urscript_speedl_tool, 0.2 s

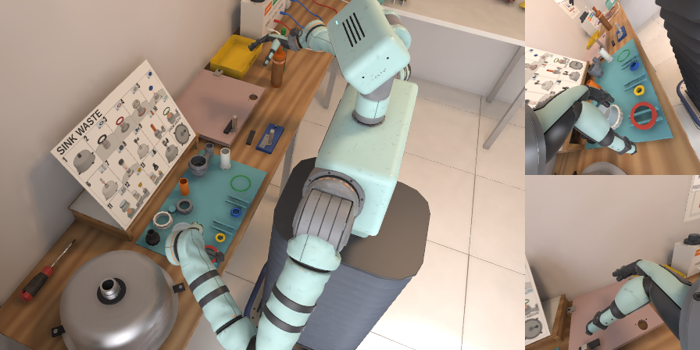R 35 782 1153, -72 58 -39, -48 0 88, 81, tips 13 -10 103, 18 89 104, 3 90 105. L -116 986 544, 0 100 1, 6 1 -100, 76, tips 12 5 104, 20 -84 105, 6 -84 105. Base. Camera 1839, 5 77 63, 100 -6 0

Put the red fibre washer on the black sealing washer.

speedl(in_tool([-0.002, 0.001, -0.001, 0.00, 0.00, 0.00]), a=5) # right
rq_move(0) # right
set_thumb([0.000, 0.000, 0.000]) # right
set_index([0.000, 0.000, 0.000]) # right
set_middle([0.000, 0.000, 0.000]) # right
speedl(in_tool([0.091, -0.069, 0.102, 0.02, 0.03, 0.30]), a=5) # left
rq_move(14) # left
set_thumb([0.000, 0.000, 0.000]) # left
set_index([0.000, 0.000, 0.000]) # left
set_middle([0.000, 0.000, 0.000]) # left
set_base([0.000, 0.000, 0.00])
